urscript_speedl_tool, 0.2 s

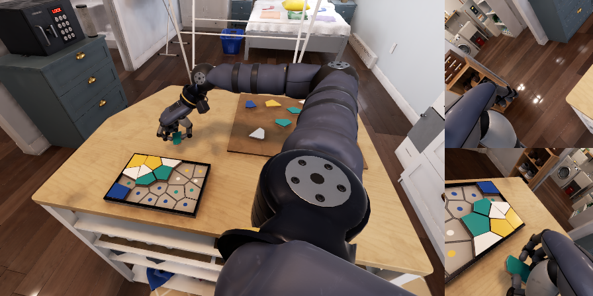R -146 448 497, 1 100 0, -98 1 -18, 12, tips 17 27 107, 17 65 108, 6 45 63, -10 42 56, -22 42 51. L -486 265 196, -1 100 0, 88 1 -48, 96, tips 15 12 123, 21 -106 124, 4 -106 125, -13 -107 122, -28 -104 102. Base. Head -61 44. Camera 497, 0 70 72, 100 0 0

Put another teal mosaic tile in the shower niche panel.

speedl(in_tool([0.159, 0.220, 0.000, 0.00, -0.02, -1.38]), a=5) # right
rq_move(255) # right
set_thumb([0.000, 0.000, 0.000]) # right
set_index([0.000, 0.000, 0.000]) # right
set_middle([0.000, 0.000, 0.000]) # right
set_ring([0.000, 0.000, 0.000]) # right
set_little([0.000, 0.000, 0.000]) # right
speedl(in_tool([0.000, 0.000, 0.000, 0.00, 0.00, 0.00]), a=5) # left
rq_move(0) # left
set_thumb([0.000, 0.000, 0.000]) # left
set_index([0.000, 0.000, 0.000]) # left
set_middle([0.000, 0.000, 0.000]) # left
set_ring([0.000, 0.000, 0.000]) # left
set_little([0.000, 0.000, 0.000]) # left
set_base([0.000, 0.000, 0.00])
set_head([0.00, 0.00])
